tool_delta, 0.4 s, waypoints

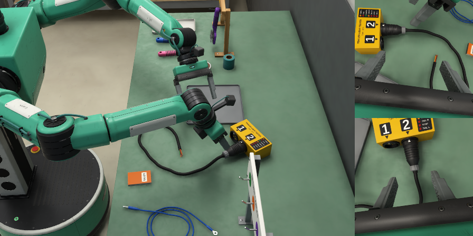R 101 957 888, 37 90 21, 49 0 -87, 61. L 40 913 1030, 23 71 -67, -95 0 -33, 99. Camera 1075, -2 70 72, 100 3 0

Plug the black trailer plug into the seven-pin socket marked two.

R508499477500500500500 L500500500
